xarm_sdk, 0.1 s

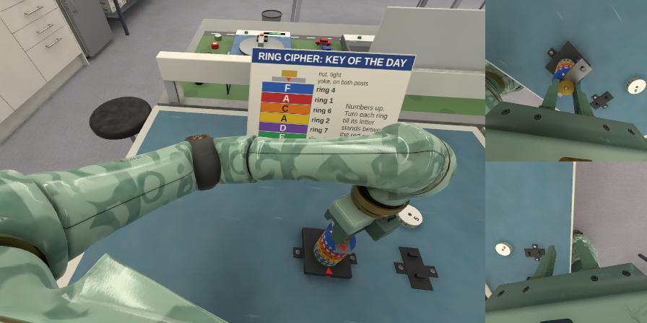R 339 -423 188, 0 -1 -100, -84 -54 1, 41. L 367 -69 139, -1 0 -100, 76 -65 -1, 27. Base. Head 25 51. Camera 132 31 558, 57 27 -77, 42 -91 0
right.set_servo_cartesian([339.4, -423.0, 187.7, 179.6, -0.3, -57.5])
right.set_gripper_position(315)
left.set_servo_cartesian([367.2, -69.0, 139.2, -179.7, 0.4, 49.8])
left.set_gripper_position(208)
base.move(0.0, 0.0, 0.0)
head.move(24.9, 50.7)

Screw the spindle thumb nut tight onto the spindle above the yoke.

right.set_servo_cartesian([339.3, -422.6, 187.8, 179.6, -0.3, -57.5])
left.set_servo_cartesian([367.4, -68.2, 140.8, -179.7, 0.4, 50.3])
left.set_gripper_position(324)
base.move(0.1, -0.1, 0.0)
